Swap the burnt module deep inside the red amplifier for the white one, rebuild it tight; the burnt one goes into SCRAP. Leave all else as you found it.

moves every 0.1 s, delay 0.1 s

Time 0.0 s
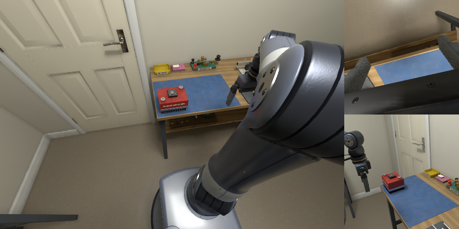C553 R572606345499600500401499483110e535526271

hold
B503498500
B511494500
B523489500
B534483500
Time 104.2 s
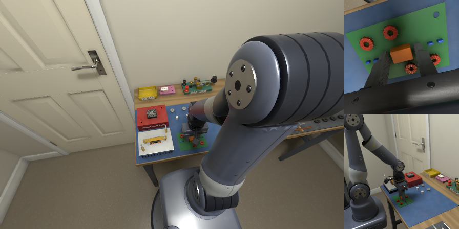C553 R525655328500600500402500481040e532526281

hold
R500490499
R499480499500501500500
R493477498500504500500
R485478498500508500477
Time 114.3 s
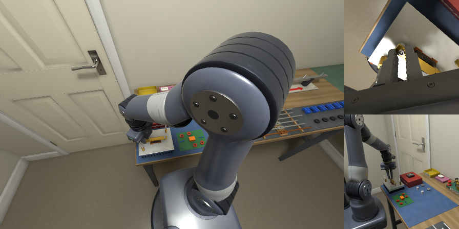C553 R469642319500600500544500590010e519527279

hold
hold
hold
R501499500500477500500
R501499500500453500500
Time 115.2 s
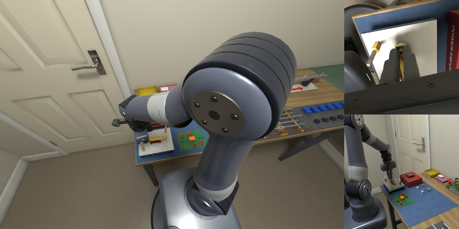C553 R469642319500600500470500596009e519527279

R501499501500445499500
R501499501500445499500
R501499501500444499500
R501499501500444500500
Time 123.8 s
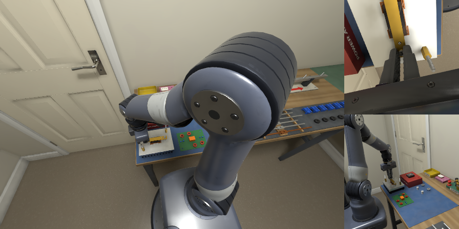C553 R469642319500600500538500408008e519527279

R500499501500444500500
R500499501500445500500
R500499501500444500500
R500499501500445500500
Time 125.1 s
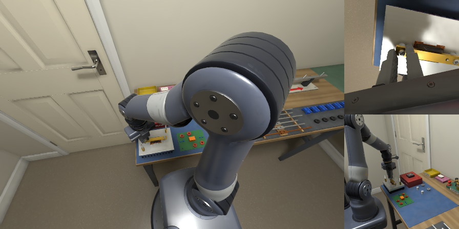C553 R468641319500600500578500563015e519527279

R501500500501546500500
R501500500501555500500
R501499499500556501500
R501499500500556501500
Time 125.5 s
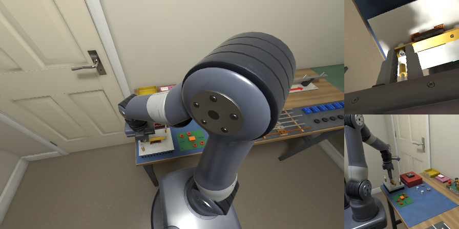C553 R468642319500600500599500514015e519527279

R501499500500556500500
R501500500500556500500
R501500500500556500500
R501500500500556500500
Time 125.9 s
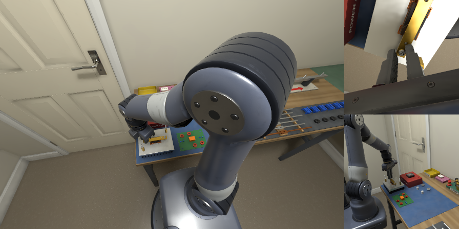C553 R469642319500600500569500428015e519527279

R500499500500556500500
R500499500500556501500
R501500500501555501500
R501500499500556500500
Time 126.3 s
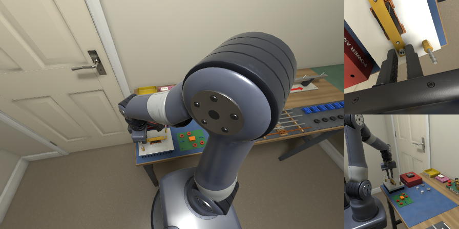C553 R468641319500600500504500400015e519527279

R501500499500556500500
R501499500500555500500
R501499500500556501500
R501500500500556501500
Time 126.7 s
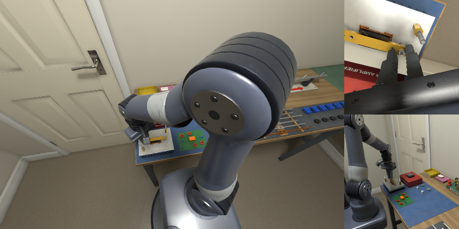C553 R469641319500600500422500438015e519527279

R501500500500555500500
R501499500500556500500
R500499500500556500500
R500500500500556500500
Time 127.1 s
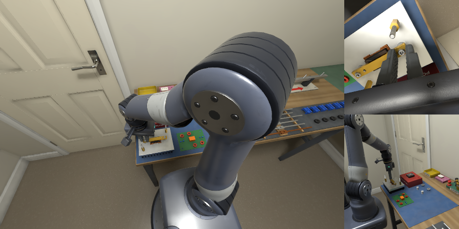C553 R469641319500600500400500506015e519527279

R501500500501555500500
R501500500501555501500
R501499500500556501500
R501499500500556500500
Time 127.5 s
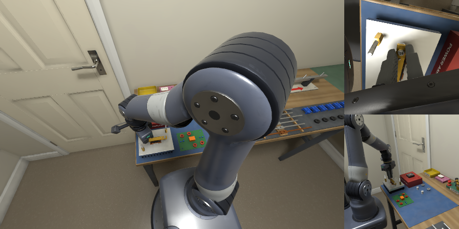C553 R469642319500600500445500584015e519527279

R501500500500556500500
R500500500501556501500
R501500500501552500500
R501499500500532500500
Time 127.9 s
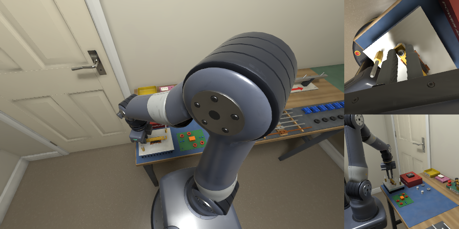C553 R469642319500600500526500597015e519527279

hold
R501499500500502500500
R501500499500500500484
hold
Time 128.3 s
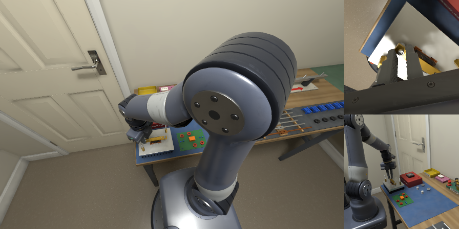C553 R469641319500600500544500590015e519527279

hold
hold
hold
hold
R501500500500477500500
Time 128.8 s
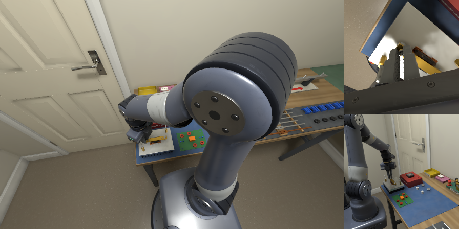C553 R469642319500600500543500590009e519527279

R501500500500454500500
R501500500500445500500
R501500500500444500500
R501500500500444500500
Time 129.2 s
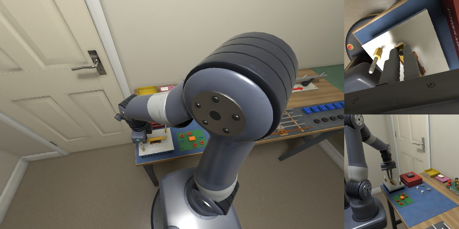C553 R469641319500600500491500600009e519527279

R501500500500444499500
R501500500500445499500
R501500500499444499500
R501500501499444500500
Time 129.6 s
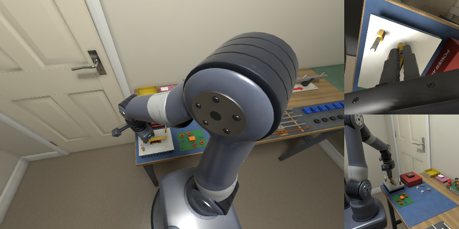C553 R469641319500600501420500560009e519527278

R501500501500445500500
R501500501500445500500
R501500501500445499500
R501500501500444499500
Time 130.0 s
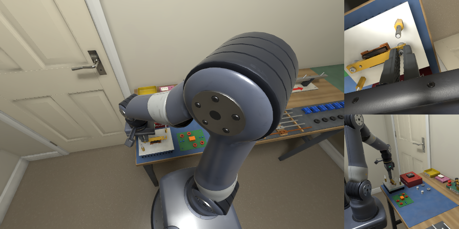C553 R469641319500600500402500481009e519527279

R501500501500444500500
R501500501500444500500
R501500501501444500500
R501500501500444500500
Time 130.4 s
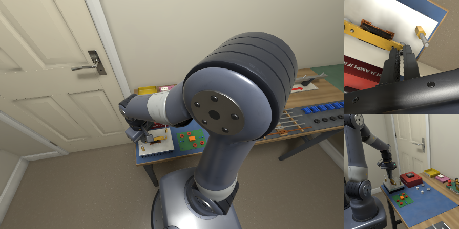C553 R469641319500600499439499421009e519527279

R501500501500444500500
R500500501500444500500
R500500501501444500500
R500500501501444500500
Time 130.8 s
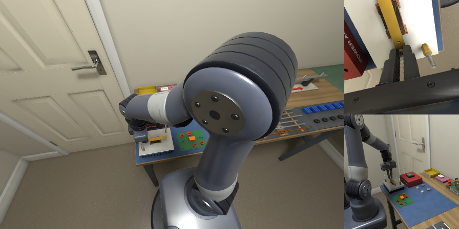C553 R469641319500600499519499402009e519527279

R500500501500445500500
R500500501500445500500
R500500501500444500500
R500500500500444500500
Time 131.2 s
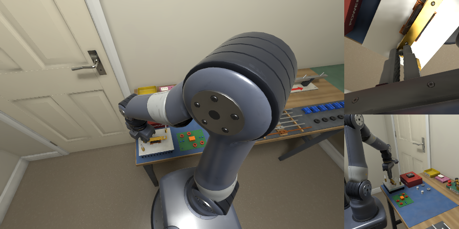C553 R469641319500600499590500456009e519527279

R500500500500444500500
R500500500500444500500
R500500500500448500510
R500500500500468500506
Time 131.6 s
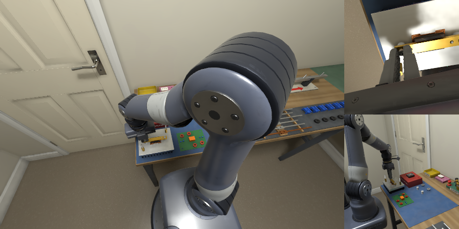C553 R468641319500600499596500528009e519527279

R500500500500488500500
R501499500
hold
hold
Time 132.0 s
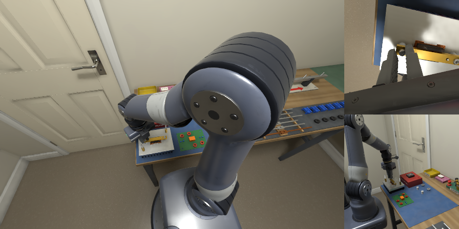C553 R468641319500600500578500563015e519527279

hold
R501500500501522500500
R501500500501544501500
R501500500500552501500
R501499500500552500500
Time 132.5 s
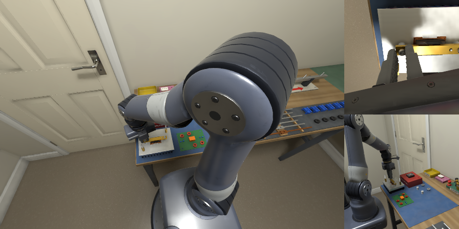C553 R468641319500600500590500544015e519527278

R501499500500552500500
R501500500500553500500
R501500500500553500500
R501500500500552501500
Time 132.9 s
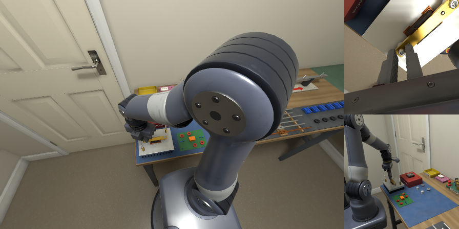C553 R469641319500600500591500459015e519527279

R501499500500552501500
R501499500500553500500
R500500500500553500500
R500500500500553500500
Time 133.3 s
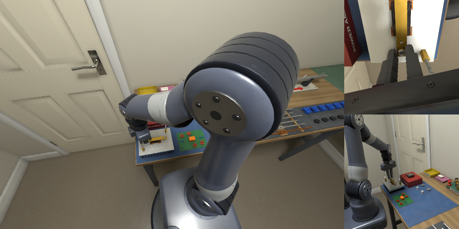C553 R469641319500600500536500407015e519527279

R501500500500552500500
R501499500500552500500
R501499500500552500500
R501500500501553501500
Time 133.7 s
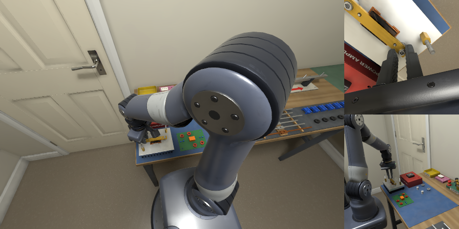C553 R469641319500600500459500409015e519527279

R501500500501552501500
R501499500500553500500
R500499500500552500500
R500500500500552501500
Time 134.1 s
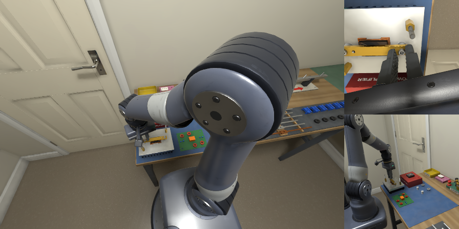C553 R469641319500600500406500465015e519527279

R501500500500553501500
R501500500500553500500
R501500500500552500500
R501499500500552500500
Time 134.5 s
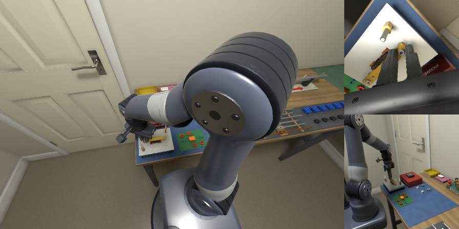C553 R469641319500600500409500541015e519527279

R501499500500552501500
R500500500501549501500
R501500500501531500500
R501499499500511500500
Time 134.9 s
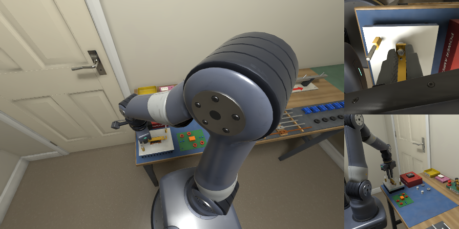C553 R469641319500600500463500593015e519527279

hold
R501500500500500500485
hold
hold
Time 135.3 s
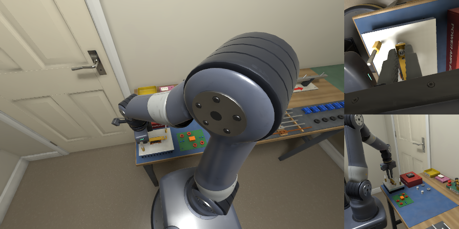C553 R469641319500600500473500596010e519527279

hold
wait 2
R501500500500478500500
R501500500500456500500
R501500500500448500500
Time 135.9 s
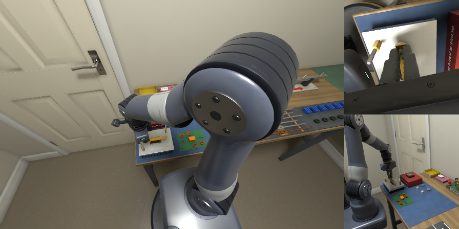C553 R469641319500600500460500592009e519527279

R501500500500448499500
R501499500500448499500
R501499500500447500500
R501499500499447500500
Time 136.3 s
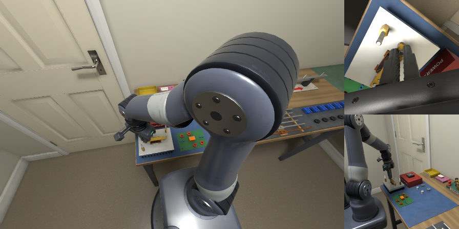C553 R469641319500600500408500538009e520527278

R501499500499447499500
R501499500500448499500
R501499501500448500500
R501499501500448500500
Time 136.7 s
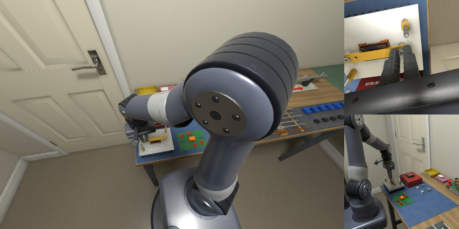C553 R469641319500600500408500461009e520527279

R501499501500448500500
R501499501500448500500
R501499501501448500500
R501499501501447500500
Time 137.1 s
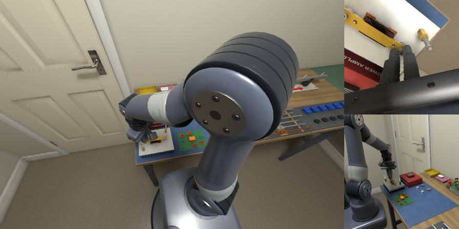C553 R469641319500600499463499407009e520527279

R501499501500447499500
R501499501500448499500
R501499501500448500500
R500499501500448500500
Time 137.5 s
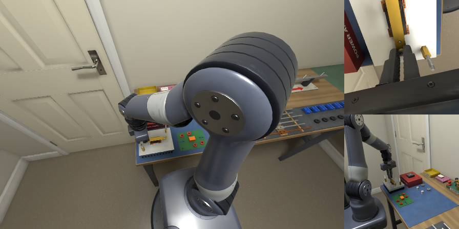C553 R469641319500600499540499408009e519527279

R500499501501448500500
R500499501500448500500
R500499501500448500500
R500499501500448500500
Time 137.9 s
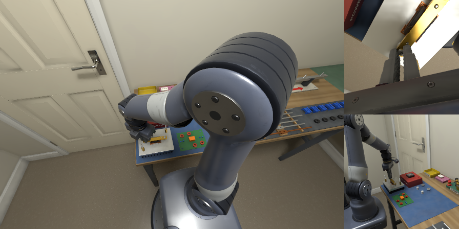C553 R469641319500600499593499463009e519527279

R500499500500448500500
R500499500500447501500
R501499500500451501500
R501499500500469500500
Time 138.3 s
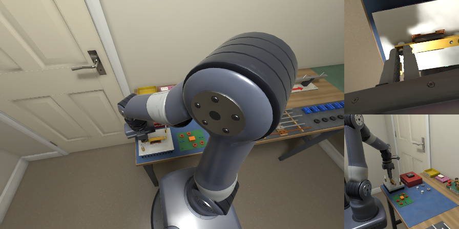C553 R468641319501600500595500530009e519527279

hold
R500500500500498500500
hold
hold
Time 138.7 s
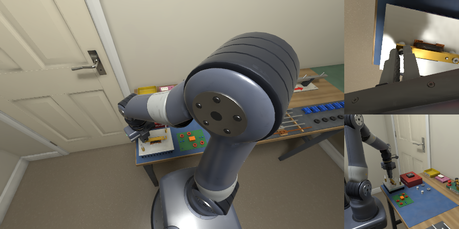C553 R469641319500600500578500563009e519527278

R501488500
R501477500500503500500
R501478501500518500500
R500486503500535500500
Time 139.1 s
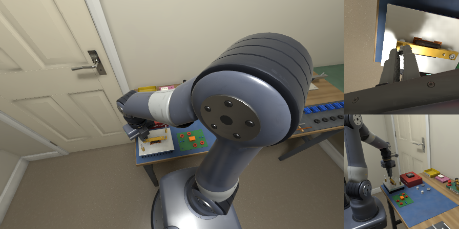C553 R469636319500600500579500562009e522526276

R499492506500547500500
R498495508500551500500
R497496511500553500500
R497497513500554500500
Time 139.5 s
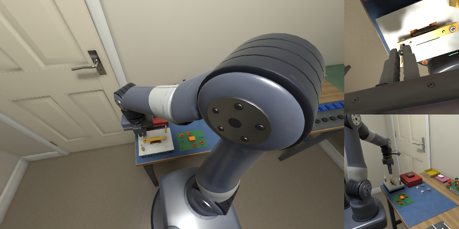C553 R468632321500600500600500503009e523526276

R496498516501554501500
R496499517501553500500
R495500518500553500500
R495501519500554500500
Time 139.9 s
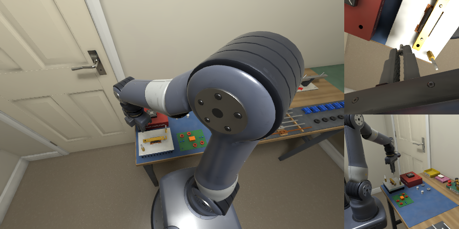C553 R466631327500600500572500431009e520527279

R495502519501553501500
R495502519501553501500
R495502519500553500500
R496503518500554500500
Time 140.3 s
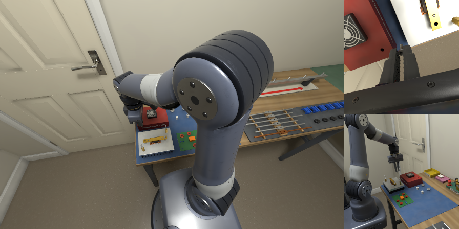C553 R463632336500600500500500400009e516529285

R496504516501554501500
R496504514501553501500
R497505511500551500500
R498505509500548500500
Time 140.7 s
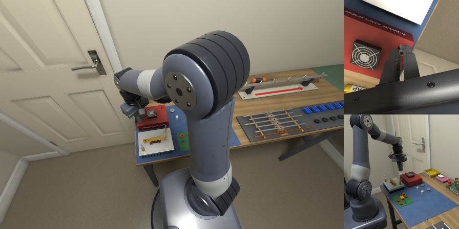C553 R461634343500600500428500430009e512531290

R499505506500536501500
R500504504501523501500
R501503502501511500500
R501501500500503500500
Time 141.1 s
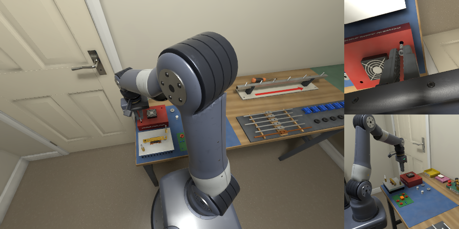C553 R460636346500600500403500475009e510532293

hold
hold
R501499499500500500500
R501500499
R501502499
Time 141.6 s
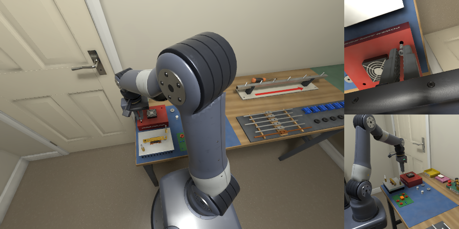C553 R460636346500600500402500481009e510532293

R501504499
R501505499
R501505500
R501505500
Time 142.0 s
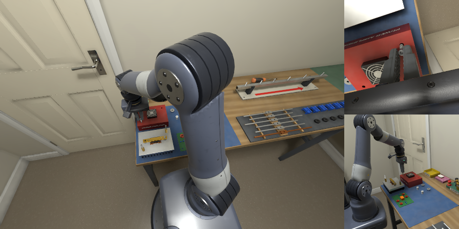C553 R460638346500600500402500481009e509533294

R501505500
R501505500
R501505499
R501505499
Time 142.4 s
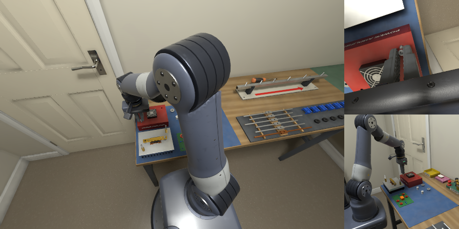C553 R460641346500600500402500481009e508533295

R501505500
R501505500
R501505500
R500505500
